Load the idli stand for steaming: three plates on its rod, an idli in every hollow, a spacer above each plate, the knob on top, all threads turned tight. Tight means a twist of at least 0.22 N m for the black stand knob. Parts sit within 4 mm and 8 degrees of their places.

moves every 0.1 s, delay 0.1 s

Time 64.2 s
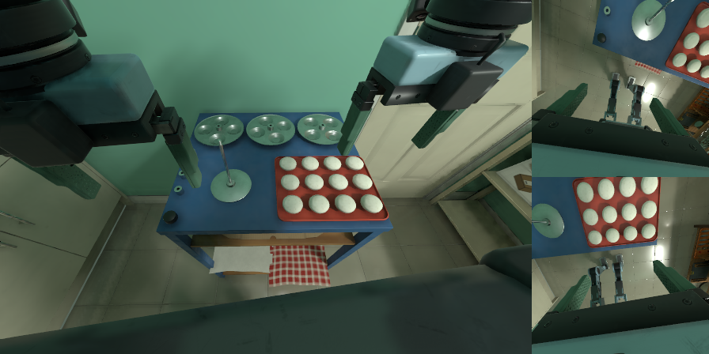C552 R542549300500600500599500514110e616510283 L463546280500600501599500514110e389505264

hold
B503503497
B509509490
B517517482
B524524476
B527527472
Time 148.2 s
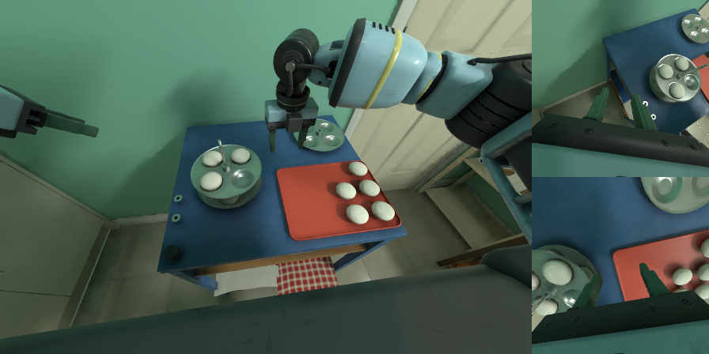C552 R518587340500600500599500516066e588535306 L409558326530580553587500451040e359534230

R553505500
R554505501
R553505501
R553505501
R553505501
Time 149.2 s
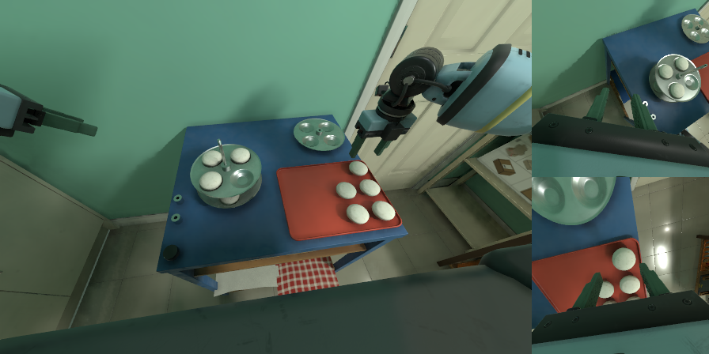C552 R571595341499600500599501515066e624540284 L409557326529580553587500451040e359534230

R502510501
R500503501
hold
hold
hold
R499508500
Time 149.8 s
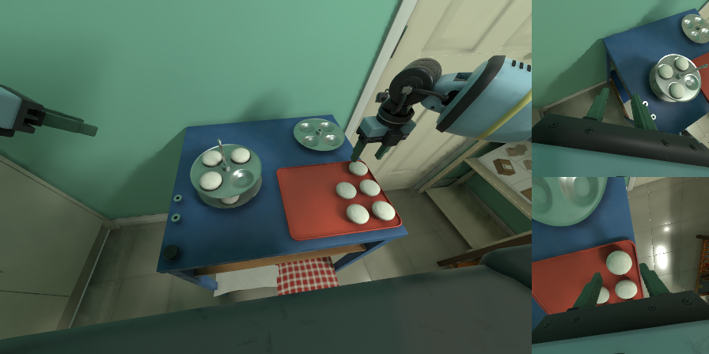C552 R571598342500600500599500515066e624541284 L409558326529580553587500451040e359534230

R498517500
R499522500
R499522500
R500518499
R500513500
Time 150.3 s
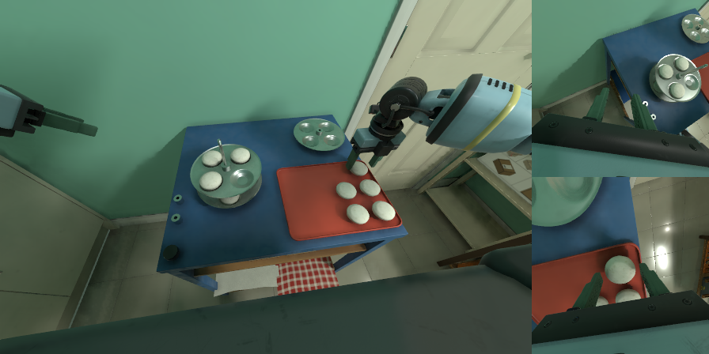C552 R571608342500600500599500515066e624545285 L409558326529580553587500451040e359534230

R500506500
hold
R500500500500500500483
hold
hold
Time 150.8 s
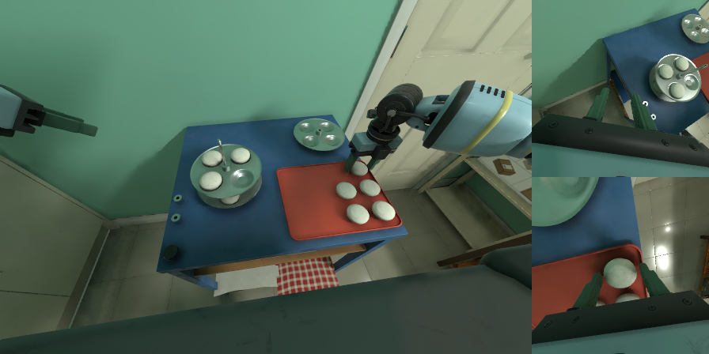C552 R571610342500600500599500515054e623546285 L409558326529580553587500451040e359534230

hold
R500500500500500500494
hold
hold
R499486500500500500507
R496473499e500487500
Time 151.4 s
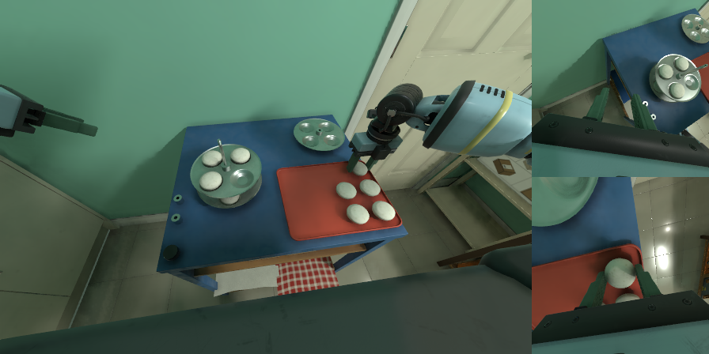C552 R571610341500600500599500515051e624545285 L409558326529580553587500451040e359534230

R482469495
R466472492
R455480490
R450485489
R448488488e473493521
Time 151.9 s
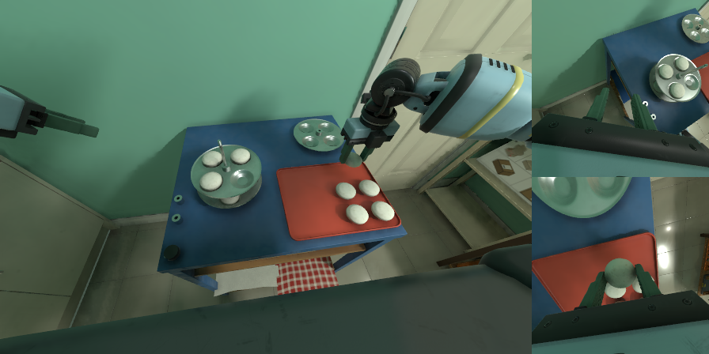C552 R555596338500600500599500515051e616541292 L409558326529580553587500451040e359534230

R449488488e470492521
R449489487e467491520
R449489488
R449488488
R449489488
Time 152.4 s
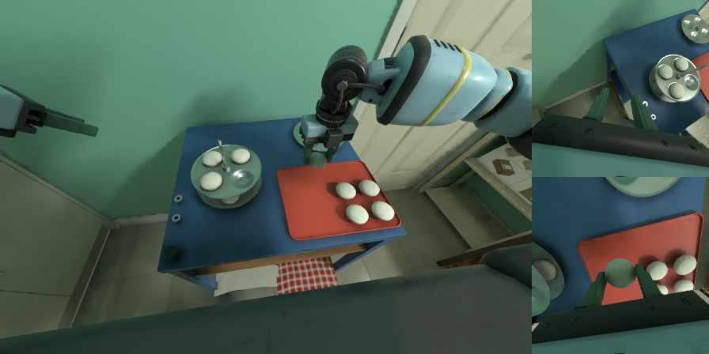C552 R527590330500600500599500515051e597537303 L409559326529580553587500451040e359534230

R449488488
R449489488
R449489488
R450489488e455489506
R452491488
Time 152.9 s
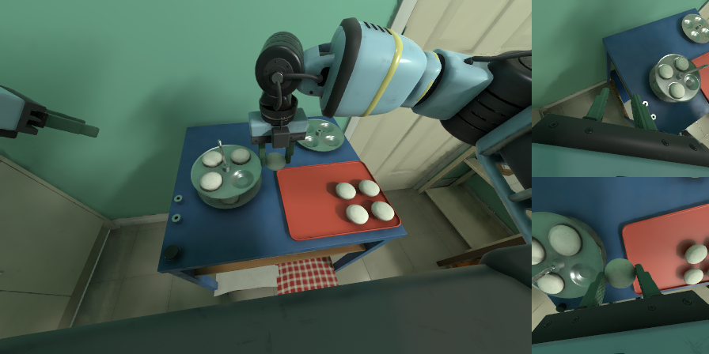C552 R499584323500600500599500515051e572532309 L409558326529580553587500451040e359534230

R456494489
R471503493
R488511497
R497510499
R500504500
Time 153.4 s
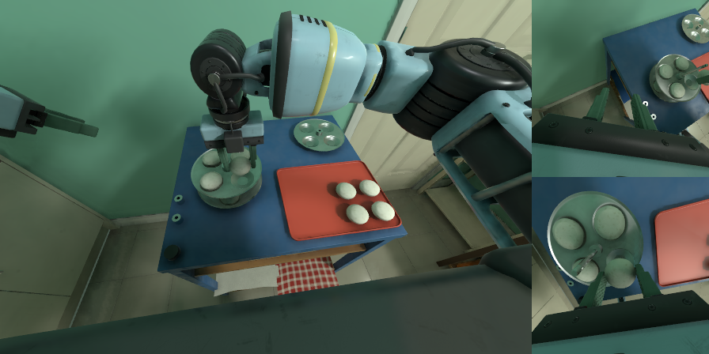C552 R483584319500600500599500515051e560533309 L409558326529580553587500451040e359534230

hold
hold
hold
hold
R501511500
R501521500
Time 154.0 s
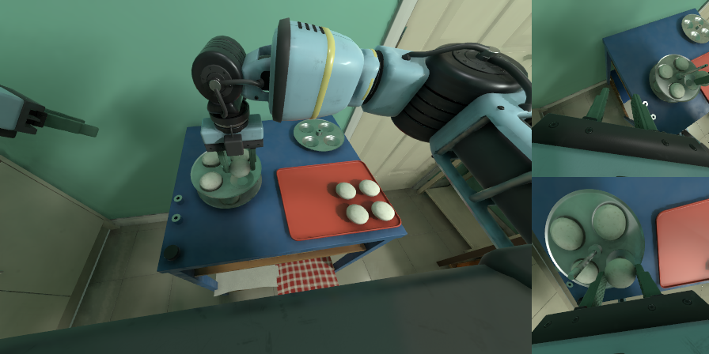C552 R483586319500600500599500515051e560534309 L409558326529580553587500451040e359534230

R500523500
R500518500500500500515
R500510500
hold
hold
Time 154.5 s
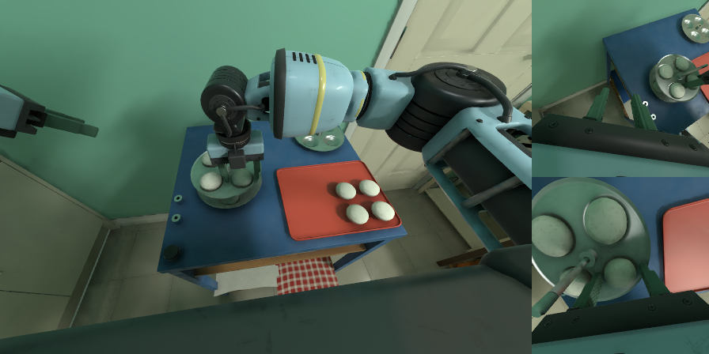C552 R483594319500600500599500515066e560538309 L409558326529580553587500451040e359534230

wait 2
R500487500 L506508497497501502500
R502474501501499500500 L513517494493502505500
R510470505504496502500 L519524492490502507500
R520472510506493503500 L523529490488503508500
R528477514509490504500 L526532489486503509500
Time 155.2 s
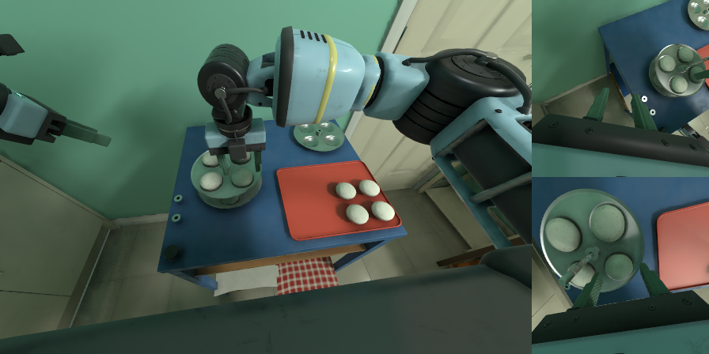C552 R486584320498600504598501519066e566532309 L415566323524587542586501449040e362534237

R532482516511489505500 L525532489486503509500
R533484516511488506500 L525531489486503509500
R533483517510488506500 L525531489486503509500e519497533
R533484517510488505500e544496487 L525531489486503509500e520498533
R533484517511488505500 L523530489487503508500e521501531
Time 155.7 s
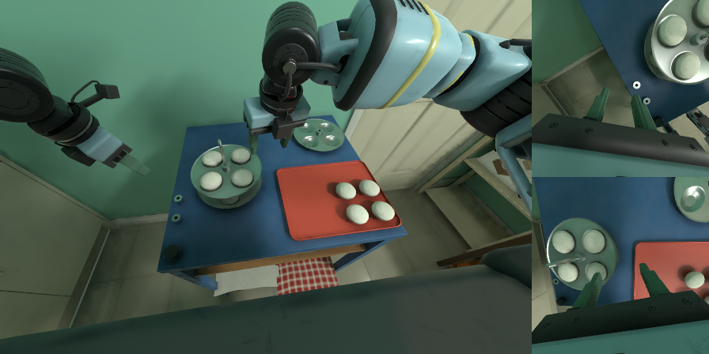C552 R503574329485597521591506540066e590529304 L429584317510598516583501444040e370533255

R533483516511488505500 L520531490489502507500e520504527
R533483516511488505500 L515530493491502506500
R533483516511488506500 L509525496
R532484516511489506500 L503517498
R530484515510489505500 L500508499500500500500
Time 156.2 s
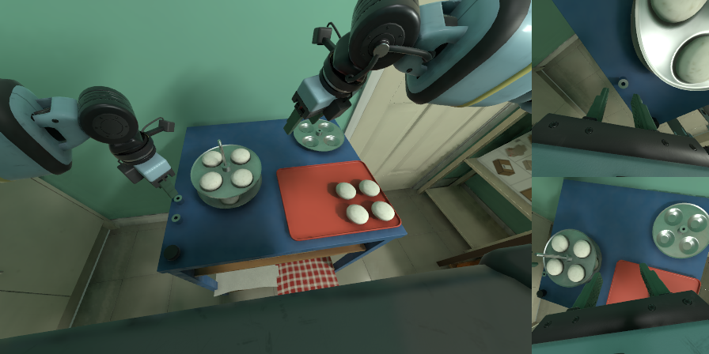C552 R521564339468588536579504561066e613532293 L437599313500600500580500441040e377537264

R528486513509490504500
R521490510507493503500
R513493506505495502500
R506497503
R502499501
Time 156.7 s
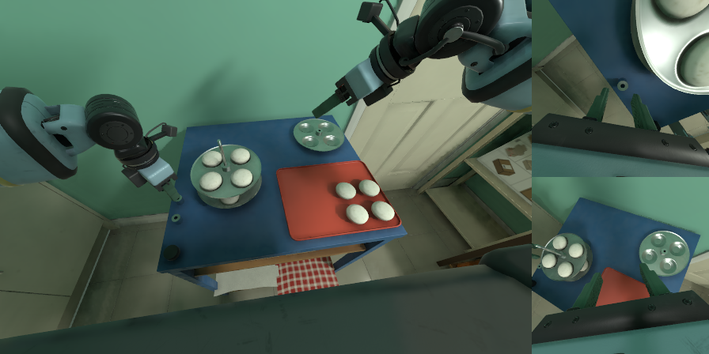C552 R533558344457580542569500573066e622535286 L437600313500600500580500441040e377537265

R500500500500500501500
hold
R500500500500500500500
L500501500
L502507501
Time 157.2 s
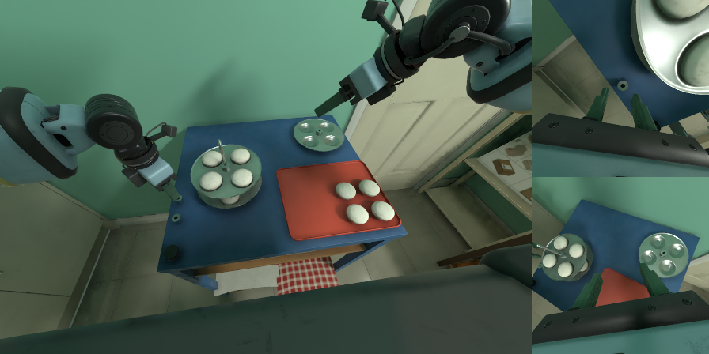C552 R533558344456580542569500573066e623535285 L437600313500600500580500441040e377537265

L504515502
L505520502
L503521502
L501517500
L500511500
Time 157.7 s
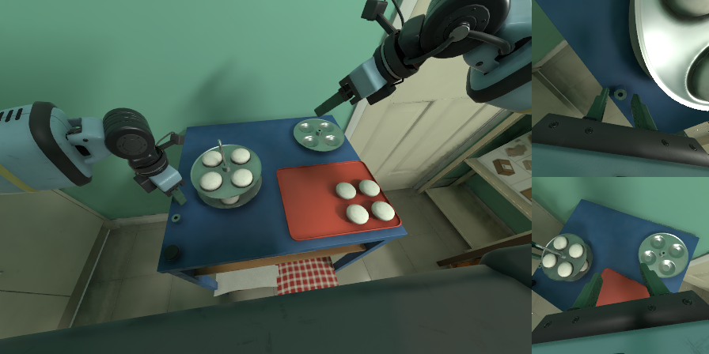C552 R533558344456580542569500573066e623535285 L439609314500600500581500441040e379542267

L501506500
hold
L500500500
L500500500500500500460
hold
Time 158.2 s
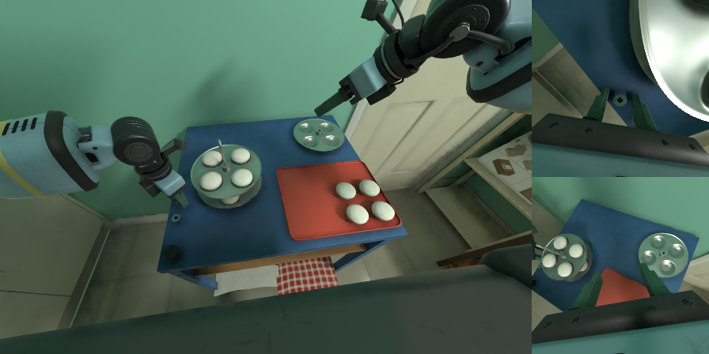C552 R533558344456580542569500573066e623535285 L439612314500600500581500441037e379543267

hold
hold
hold
hold
L500485500e499490499
L501470501e498483498
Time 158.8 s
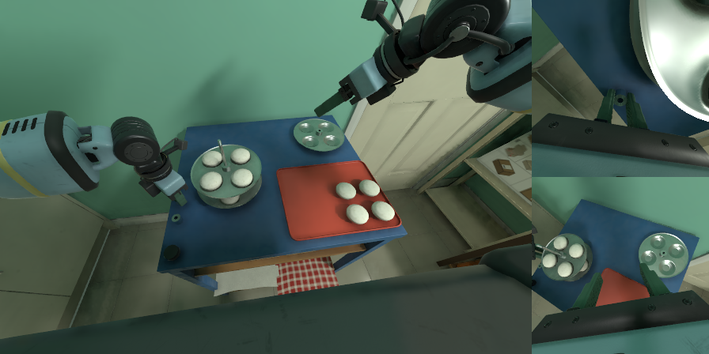C552 R533558344456580542569500573066e623535285 L439609314500600500581500441021e379541267

Re499498499 L505458503e501479500
L510451504e508476505
L517449508
L523453510
L530457513
